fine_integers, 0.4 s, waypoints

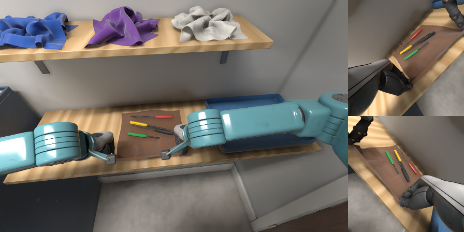R 424 -67 35, -14 -2 -99, 98 13 -14, 0, tips 14 44 125, 23 51 126, 4 50 125. L 423 161 34, -14 1 -99, -99 8 14, 0, tips 12 -46 123, 21 -44 123, 9 -55 129. Base. Camera 167 -9 490, 67 -8 -74, -12 -99 0
42361,-6734,3467,-20029,-22927,1563,0,1446,4417,12464,2302,5108,12589,366,4980,12537,42305,16071,3403,20574,-22411,-1550,0,1187,-4560,12325,2058,-4409,12344,874,-5466,12864,0,0,0

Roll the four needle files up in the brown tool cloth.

42139,-6912,3364,-20011,-22956,1619,0,1835,7065,11251,1932,3258,11698,430,4235,12122,42089,16195,3275,20478,-22502,-1567,0,1800,-6995,11166,1900,-3105,11709,506,-3854,11954,-24,-56,1
